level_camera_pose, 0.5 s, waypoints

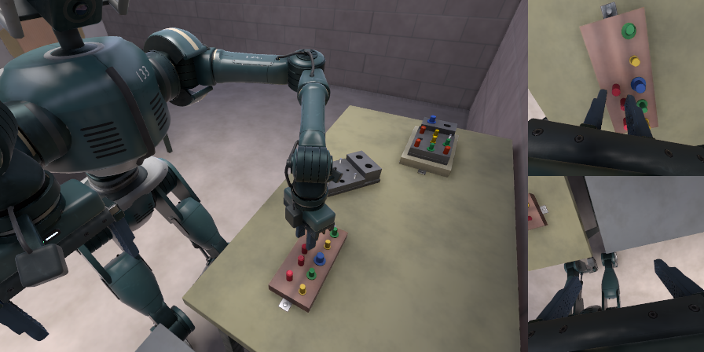R -229 306 174, 0 100 0, -54 0 -84, 110. L 69 508 385, 0 100 1, 50 1 -87, 28. Base. Camera 582, -3 64 77, 100 5 0
R443577293500600500446500416110 L517627346500600501550501413028 B500500500

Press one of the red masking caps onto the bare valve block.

L517631346500600501549500413028
